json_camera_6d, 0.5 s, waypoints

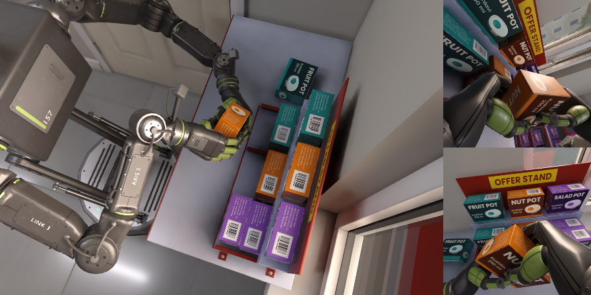R 12 -43 878, 43 -25 87, 77 60 -21, 52, tips 15 12 124, 21 79 125, 4 80 125, -13 81 122, -28 83 109. L 14 -42 921, -45 78 -44, -87 -49 2, 50, tips 16 -12 124, 21 -77 125, 4 -77 125, -13 -77 122, -27 -77 109. Base. Camera 1030, -6 -33 -94
{"right": {"position": [0.012, -0.043, 0.878], "rotation": [0.475, -0.758, -0.447, 0.770, 0.604, -0.206], "gripper": 0.052, "thumb": [0.015, 0.012, 0.124], "index": [0.021, 0.079, 0.125], "middle": [0.004, 0.080, 0.125], "ring": [-0.013, 0.081, 0.122], "little": [-0.028, 0.083, 0.109]}, "left": {"position": [0.014, -0.042, 0.921], "rotation": [0.202, -0.392, -0.898, -0.870, -0.493, 0.019], "gripper": 0.050, "thumb": [0.016, -0.012, 0.124], "index": [0.021, -0.077, 0.125], "middle": [0.004, -0.077, 0.125], "ring": [-0.013, -0.077, 0.122], "little": [-0.027, -0.077, 0.109]}, "base": [0.000, 0.000, 0.000]}

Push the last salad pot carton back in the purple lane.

{"right": {"position": [0.012, -0.043, 0.879], "rotation": [0.477, -0.755, -0.449, 0.766, 0.608, -0.209], "gripper": 0.038, "thumb": [0.015, 0.027, 0.123], "index": [0.021, 0.074, 0.125], "middle": [0.004, 0.077, 0.124], "ring": [-0.012, 0.079, 0.121], "little": [-0.027, 0.082, 0.109]}, "left": {"position": [0.014, -0.042, 0.920], "rotation": [0.202, -0.392, -0.898, -0.872, -0.489, 0.018], "gripper": 0.064, "thumb": [0.016, -0.002, 0.124], "index": [0.021, -0.088, 0.125], "middle": [0.004, -0.089, 0.125], "ring": [-0.013, -0.088, 0.122], "little": [-0.027, -0.088, 0.108]}, "base": [0.000, 0.000, 0.000]}
